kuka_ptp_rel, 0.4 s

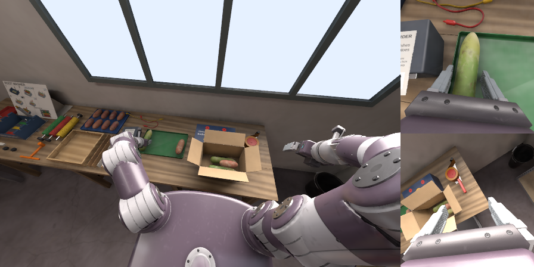R joints 41 -7 3 137 32 27 135, 331 -352 422, 45 -8 -89, -34 -94 -9, 94. L joints 41 73 37 39 104 18 36, 545 518 33, 61 14 -78, -1 -98 -18, 64. Torso joints 838. Base. Head 8 53. Camera 16 11 906, 60 8 -80, 14 -99 0

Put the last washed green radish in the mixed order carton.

R: PTP_REL {A1 -0.03, A2 0.02, A3 -0.01, A4 -0.02, A5 -0.04, A6 0.00, A7 0.06}
L: PTP_REL {A1 -0.05, A2 0.46, A3 -0.61, A4 0.07, A5 -0.47, A6 0.05, A7 0.54}
L: GRIP(38.5)
